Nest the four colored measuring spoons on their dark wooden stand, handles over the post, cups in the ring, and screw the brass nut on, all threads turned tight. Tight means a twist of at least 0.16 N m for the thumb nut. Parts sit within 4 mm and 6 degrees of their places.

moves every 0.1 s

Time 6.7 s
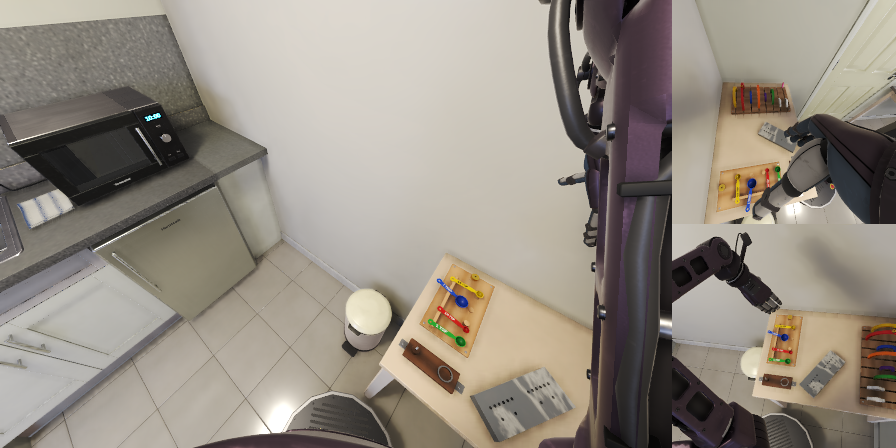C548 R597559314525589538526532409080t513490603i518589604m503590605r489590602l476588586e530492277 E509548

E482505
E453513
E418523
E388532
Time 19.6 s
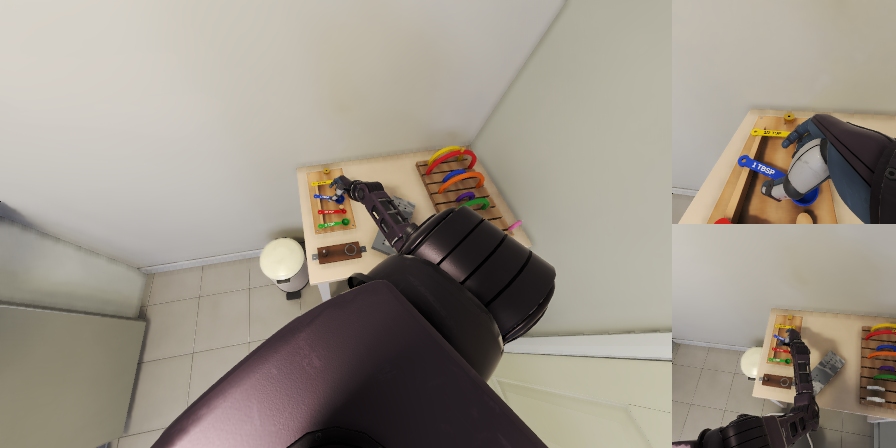C562 R496665372435576500504504600032t513509605i513570605m505537562r492534555l482533550e549618288 E460562

R508500494501510499500
R509500492501514499500
R509500492500515498500
R508500493500516498500e482508478
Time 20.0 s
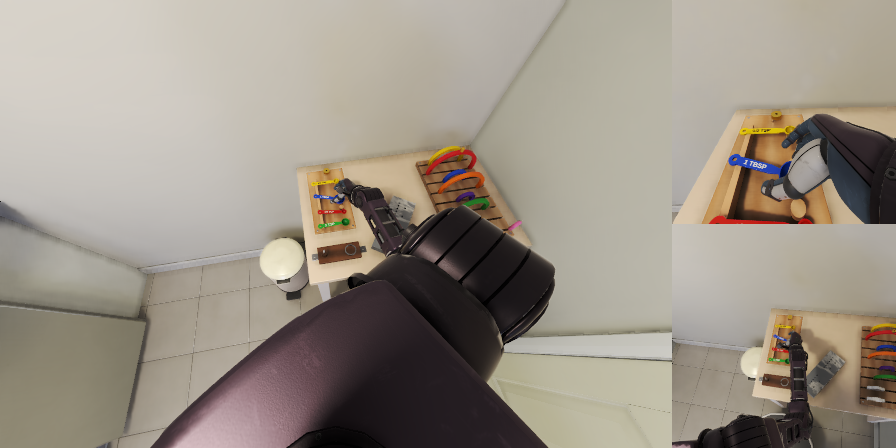C562 R500665370438577511521504598032t513509605i513570605m505537562r492534555l482533550e544622279 E460562

R509500493500515498500e486506481
R509500493500514498500e489504483
R510500493500513498500e492503486
R506500496500508499500
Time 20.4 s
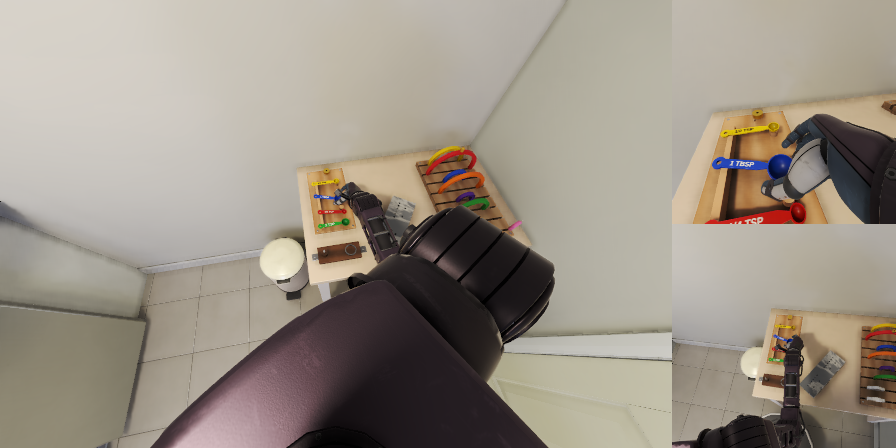C562 R504665367443579522540503592032t513509605i513570605m505537562r492534555l482533550e540624272 E460562

hold
hold
hold
hold
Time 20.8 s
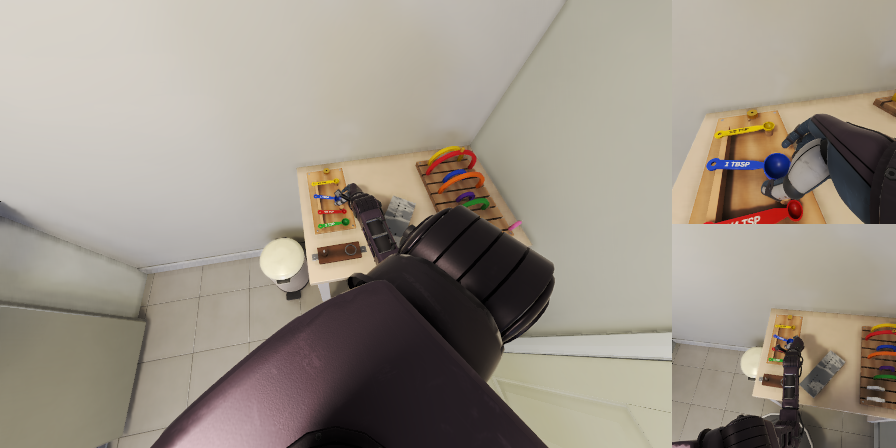C562 R505665367444579524542503591032t513509605i513570605m505537562r492534555l482533550e540624271 E460562

R498505502501500500500e503499504
R498511504e506498508
R498513504e507498509
R499511502e505498506
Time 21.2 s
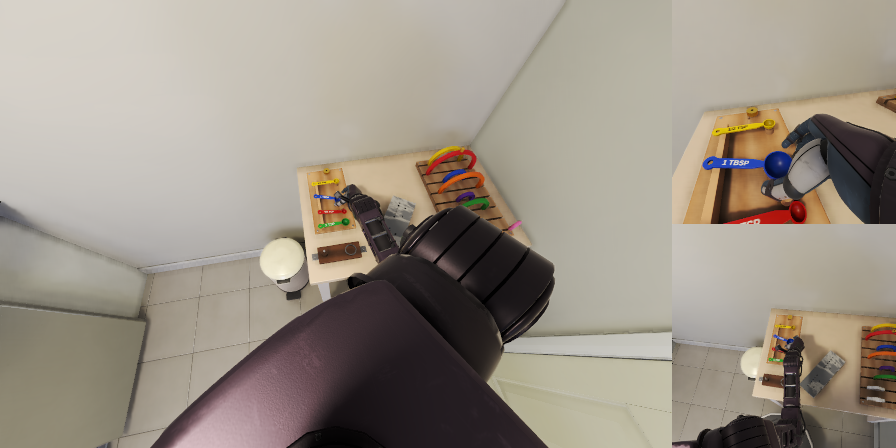C562 R504669369444579524542502590032t513509605i513570605m505537562r492534555l482533550e541624273 E460562

R499506500e503499503
R499502499e501500501
Re500500501
hold
hold
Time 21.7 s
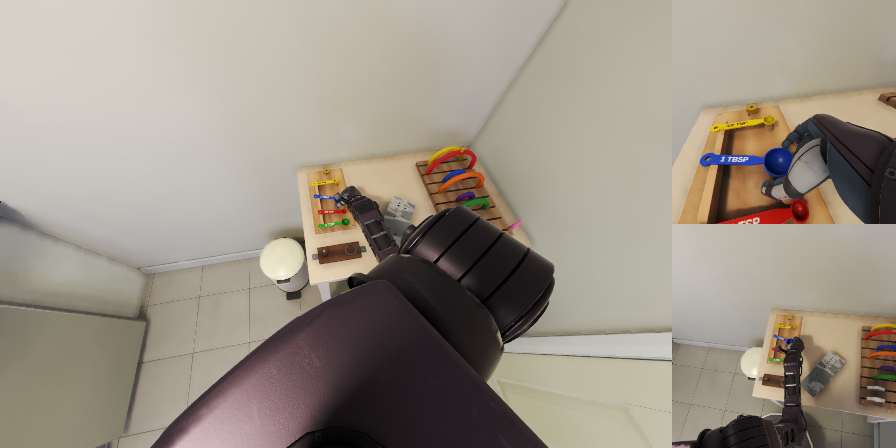C562 R504670369444579524542502591032t513509605i513570605m505537562r492534555l482533550e542623274 E460562

Rt500504500i500495500
hold
Rt500504500
Rt500504500i500495500
Rt500504500i500495500
